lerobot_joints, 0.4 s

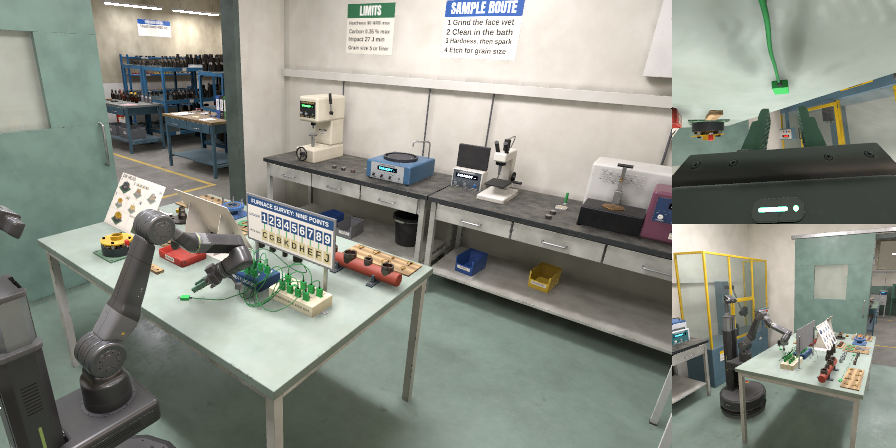R joints 0 38 71 41 107 50, 482 91 62, -52 63 -57, -77 -63 0, 34. Torso joints 250. Base. Camera -378 -1280 948, 73 58 -36, 63 -77 4
{"j1.pos": 0.1, "j2.pos": 38.3, "j3.pos": 71.0, "j4.pos": 41.5, "j5.pos": 107.5, "j6.pos": 49.8, "grip.pos": 31, "t1.pos": 250.0, "forward.pos": 0.0, "left.pos": 0.0, "turn_left.pos": 0.0}

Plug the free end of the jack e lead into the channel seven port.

{"j1.pos": -0.4, "j2.pos": 38.8, "j3.pos": 72.1, "j4.pos": 41.7, "j5.pos": 105.8, "j6.pos": 49.2, "grip.pos": 31, "t1.pos": 250.1, "forward.pos": 0.0, "left.pos": 0.0, "turn_left.pos": 0.0}
